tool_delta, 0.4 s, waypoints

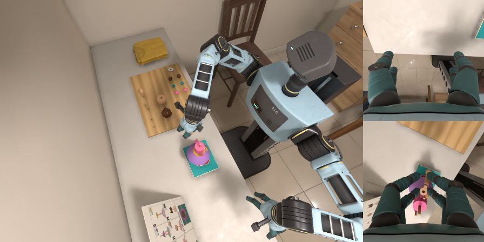R 17 696 318, -10 99 10, 73 0 69, 11, tips 19 -14 131, 19 14 131, -19 14 131, -19 -14 131. L 284 735 -8, 0 100 0, -39 0 92, 112, tips 19 66 131, 19 -66 131, -19 -66 131, -19 66 131. Base. Camera 945, -2 89 46, 100 2 0

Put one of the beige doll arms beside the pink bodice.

R479501501500500499500i500500500m500494498r500507498 L500500500500500500500 B500500500
